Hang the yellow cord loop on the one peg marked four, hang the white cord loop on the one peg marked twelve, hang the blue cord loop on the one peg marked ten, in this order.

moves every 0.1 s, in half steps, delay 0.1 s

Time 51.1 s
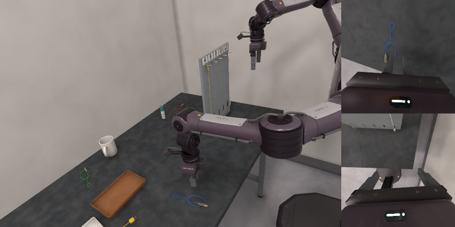C530 R599601526500600500553500585110e674528522 L495665396500600501531499595024e550583351

L506494503499500501500 B511529491
B507520494
B504510497
hold
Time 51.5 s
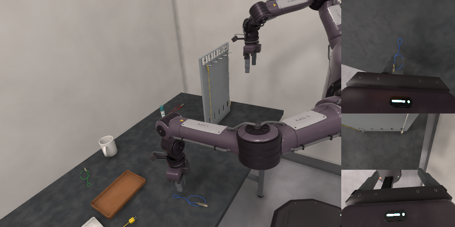C530 R592602520500600500555500584110e668528516 L485665393500600500533500594024e541583347

hold
hold
hold
hold
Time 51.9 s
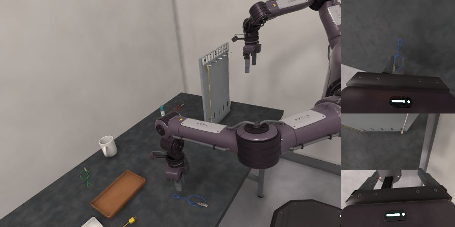C530 R592602521500600500555500584110e668528516 L485665393500600500533500594024e541583347

hold
hold
hold
L504504501
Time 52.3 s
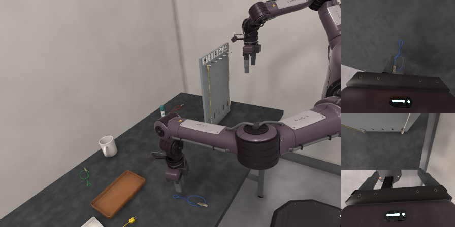C530 R592601521500600500555500584110e668528516 L485665393500600500533500594024e541583347

L501514501
L500528503e494498516
L500538506500502500500e497496521
L500540506e494502522
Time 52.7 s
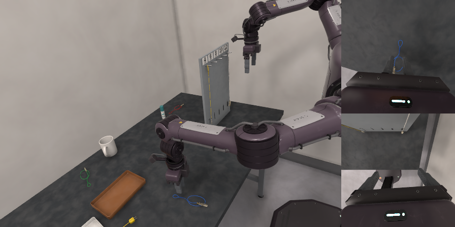C530 R592601521500600500555500584110e668528516 L485670393500600500534500594024e540583349

L502538504500502500500e495512520
L500528503e494514519
L501518501e495506514
Le498506509
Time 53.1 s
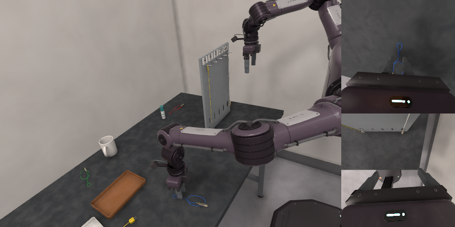C530 R592602521500600500555500584110e668528516 L484678394500600500535500594024e540585352

hold
L503498500
hold
L503498500500500500492
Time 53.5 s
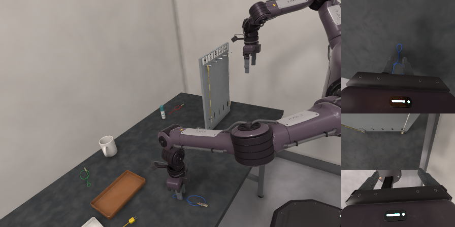C530 R592601521500600500555500584110e668528516 L484678394500600500535500594024e540585352

L503502500
L504506501
L504506501
L503506500
L503506500
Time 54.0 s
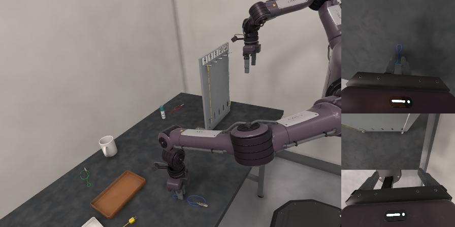C530 R592602521500600500555500584110e668528516 L484680394500600500535500594016e540586352

L503506500
L503504500
L503504500
L503506500
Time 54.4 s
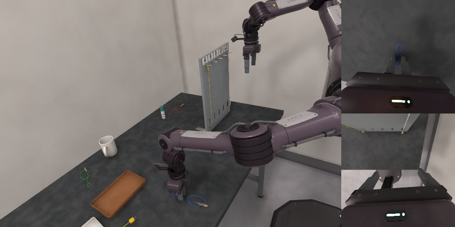C530 R592601521500600500555500584110e668528516 L484681394500600500535500594016e540587352

L503506500
L503504500
L503504500
L503506500
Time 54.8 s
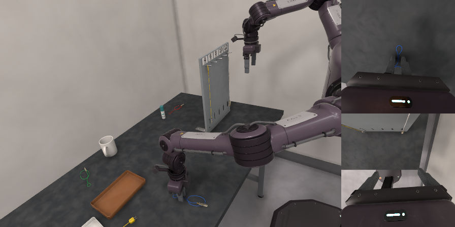C530 R592601521500600500555500584110e668528516 L484683394500600500535500594016e540587353

L503508500
L503498500
hold
hold
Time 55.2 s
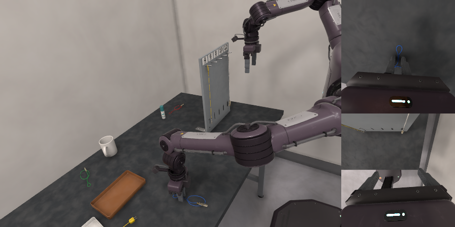C530 R592602521500600500555500584110e668528516 L484683394500600500535500594016e540587353

hold
hold
hold
L503498500500500500484
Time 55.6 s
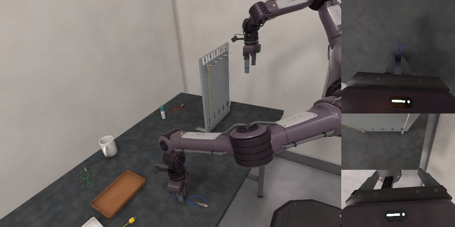C530 R592601521500600500555500584110e668528516 L484683394500600500535500594016e540587353

hold
hold
hold
hold
hold
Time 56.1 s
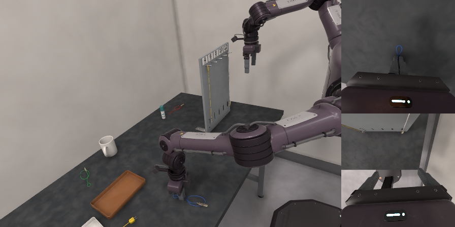C530 R592601521500600500555500584110e668528516 L484683394500600500535500594003e540587353

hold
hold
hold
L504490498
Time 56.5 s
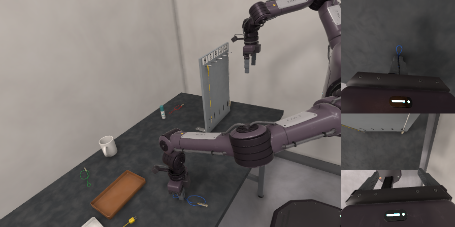C530 R592601521500600500555500584110e668528516 L484683394500600500535500594003e540587353

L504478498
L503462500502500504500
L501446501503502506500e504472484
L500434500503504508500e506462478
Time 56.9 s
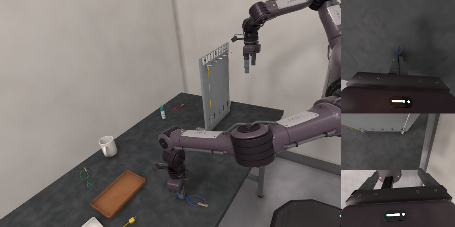C530 R592602521500600500555500584110e668528516 L484677394498600501535500594004e541584349

L499430501505504515500
L499430501507504520500
L497428503510504522500
L497426503510506522500
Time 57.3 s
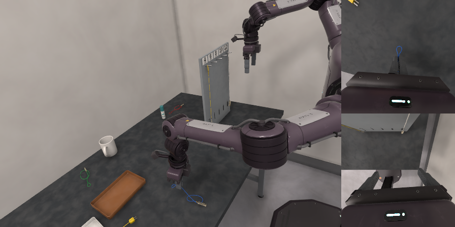C530 R592601521500600500555500584110e668528516 L483660395484599507538500592003e545578338

L499426504510506522500
L502428510511506524500
L505428515511506524500
L512426522510506522500
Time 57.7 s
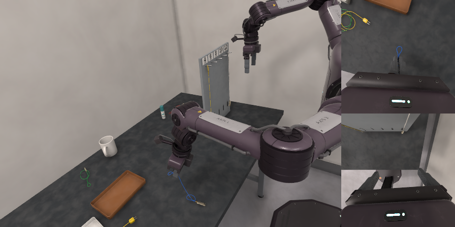C530 R592601521500600500555500584110e668528516 L483646396469594514542500591003e551577328

L520426529511506521500
L524426536512504522500
L524424538512504522500
L529424543512506522500
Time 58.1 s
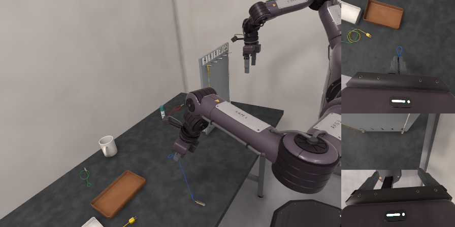C530 R592601521500600500555500584110e668528516 L487630403455586523545500589003e555577323

L535426548512506522500
L541426556512506522500e500484503
L547424564512506522500
L551424568512506522500
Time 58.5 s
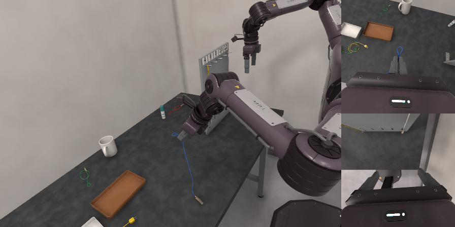C530 R592601521500600500555500584110e668528516 L494614414442574533550500587003e556574323

L551426568512506522500
L553428570512506522500
L554432568514506521500
L554446568514506521500e481466542
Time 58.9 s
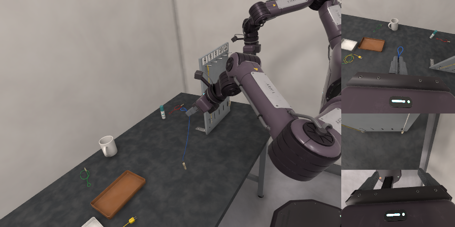C530 R592602521500600500555500584110e667528516 L505598430432560542553500585003e552568329

L551460568514506521500
L551476566514506521500
L550488561515506522500
L542492555515506522500
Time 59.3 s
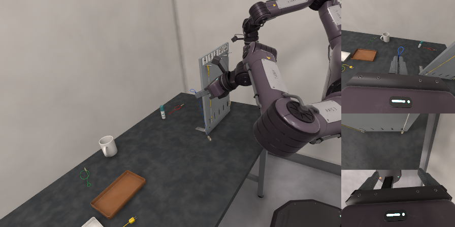C530 R592602521500600500555500584110e668528516 L516590444426544551557500582003e547563340

L536494546515506519500
L534494539515506519500
L531492534515506519500e490494532
L527494530512504516500
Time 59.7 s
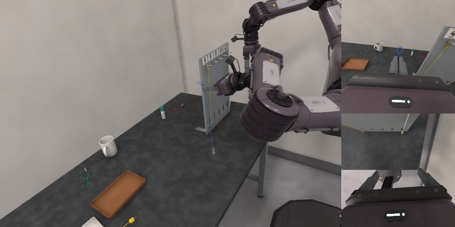C530 R592602521500600500555500584110e668528516 L524589455423526558560500580003e544561348

L522494526508502512500
L518498519505502507500
L512498511
L509498502
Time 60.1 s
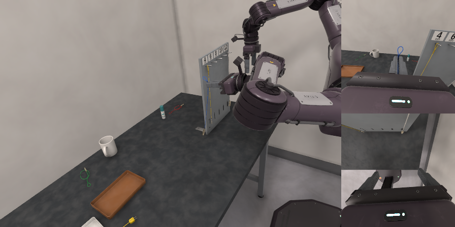C530 R592602521500600500555500584110e668528516 L528589460423517561562500578003e543560355

L506498500
hold
hold
hold
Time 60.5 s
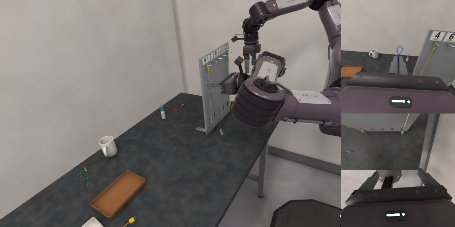C530 R592602521500600500555500584110e668528516 L528588460423517561562500578003e543560356

hold
hold
L504500496
hold
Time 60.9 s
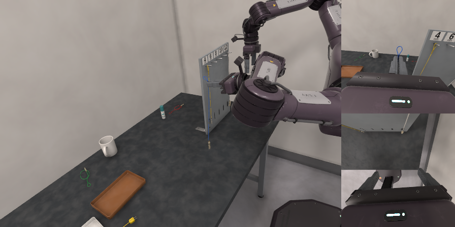C530 R592602521500600500555500584110e668528516 L528588460423517561562500578003e543560355

hold
L503498500
hold
hold
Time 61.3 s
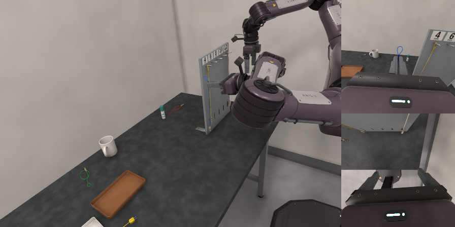C530 R592602521500600500555500584110e668528516 L528589460423517561562500578003e543560355

hold
hold
hold
hold
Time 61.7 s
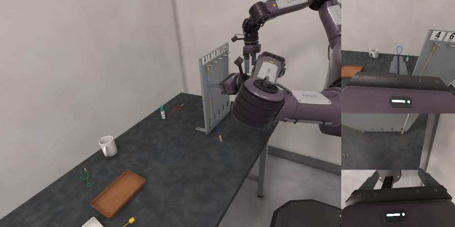C530 R592602521500600500555500584110e668528516 L528589460423517561562500578003e543560355

hold
hold
hold
hold
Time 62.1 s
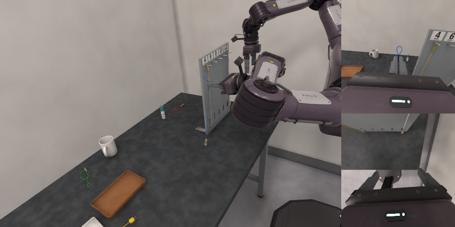C530 R592602521500600500555500584110e668528516 L528589460423517561562500578003e543560355

hold
hold
hold
hold
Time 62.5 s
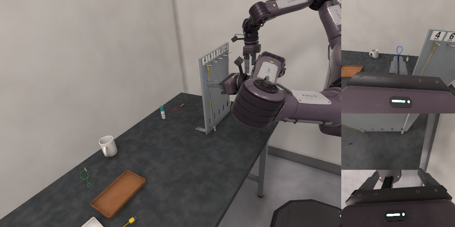C530 R592602521500600500555500584110e668528516 L528589460423517561562500578003e543560355

hold
hold
hold
hold
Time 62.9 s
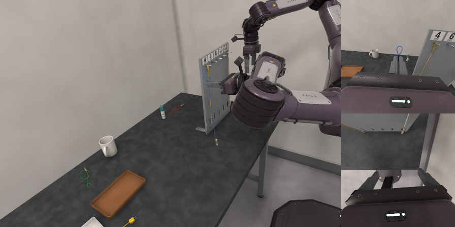C530 R592602521500600500555500584110e668528516 L528589460423517561562500578003e543560355

hold
hold
hold
hold
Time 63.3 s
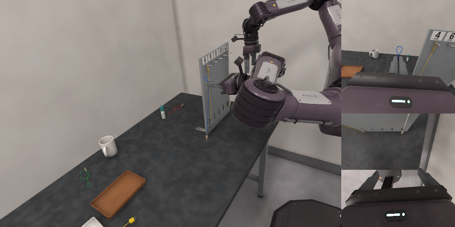C530 R592602521500600500555500584110e668528516 L528589460423517561562500578003e543560355

hold
hold
hold
hold
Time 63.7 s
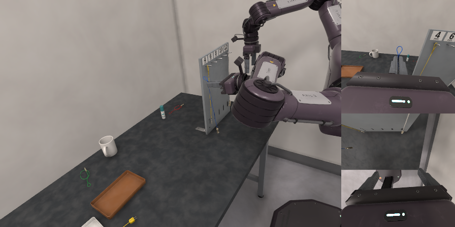C530 R592602521500600500555500584110e668528516 L528589460423517561562500578003e543560355

hold
hold
hold
hold
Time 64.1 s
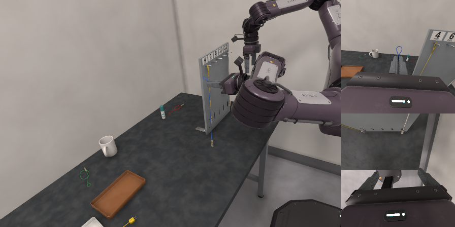C530 R592602521500600500555500584110e668528516 L528589460423517561562500578003e543560355

hold
hold
hold
hold
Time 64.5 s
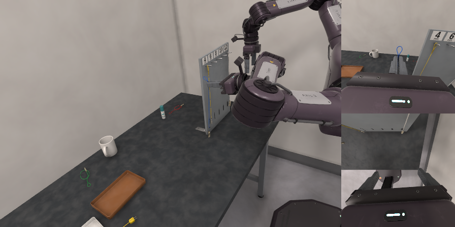C530 R592602521500600500555500584110e668528516 L528589460423517561562500578003e543560355

hold
hold
hold
hold
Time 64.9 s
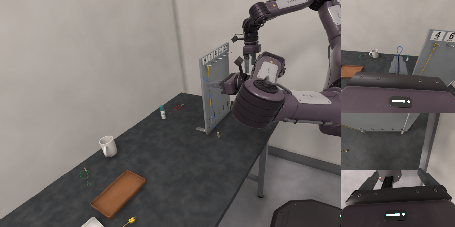C530 R592602521500600500555500584110e668528516 L528589460423517561562500578003e543560355

hold
hold
hold
hold
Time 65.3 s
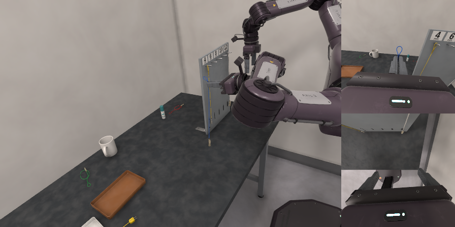C530 R592602521500600500555500584110e668528516 L528589460423517561562500578003e543560355

hold
hold
hold
hold
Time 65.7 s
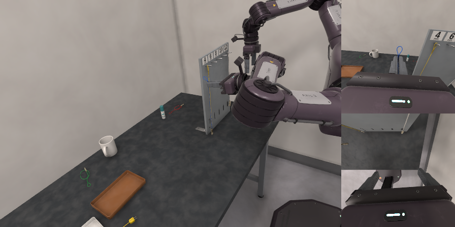C530 R592602521500600500555500584110e668528516 L528589460423517561562500578003e543560355

hold
hold
hold
hold
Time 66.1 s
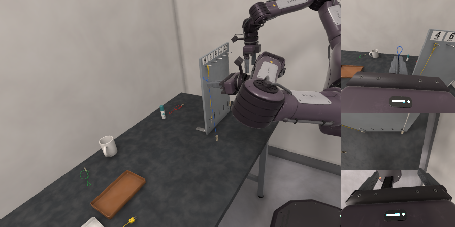C530 R592602521500600500555500584110e668528516 L528589460423517561562500578003e543560355

B500498500
B498491500
B494479500
B491466500
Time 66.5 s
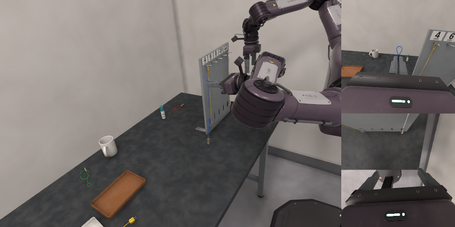C530 R593601522501600500555499584110e671528519 L529589461423517561562500578003e546560358

B488456500
B486449500
B485444500
B485442500
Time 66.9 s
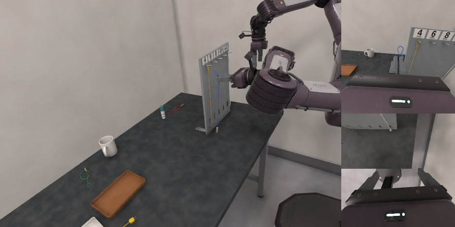C530 R610602537500600500555500584110e688528534 L546588476423517561562500578003e563560374

B485444500
B487449500
B489455499
B491464499
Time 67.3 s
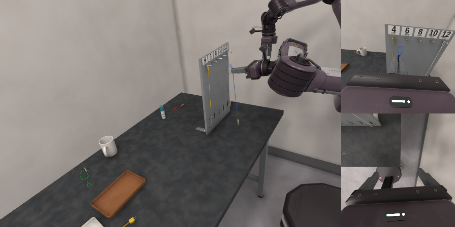C530 R629602554500600500555500584110e705528550 L565588493423517561562500578003e580560390

B493475500
B496488500
hold
hold
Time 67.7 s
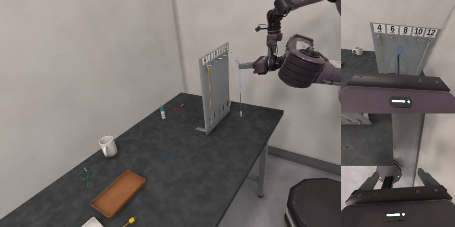C530 R636602560500600500555500583110e711528555 L572588500423517561562500578003e586560394

hold
hold
hold
hold
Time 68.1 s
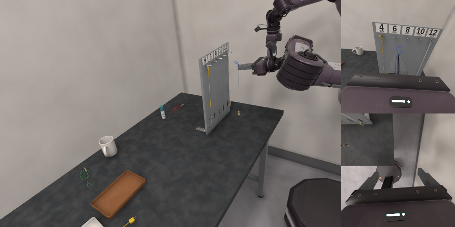C530 R635602559500600500555500584110e711528555 L571589499423517561562500578003e585560394

hold
hold
hold
hold
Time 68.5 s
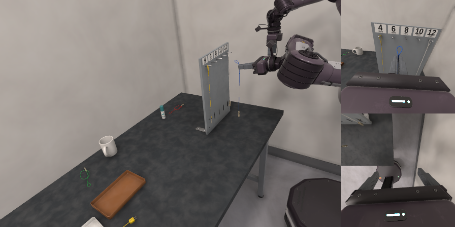C530 R635602559500600500555500583110e711528555 L571589499423517561562500578003e586560394

hold
hold
hold
L504498504
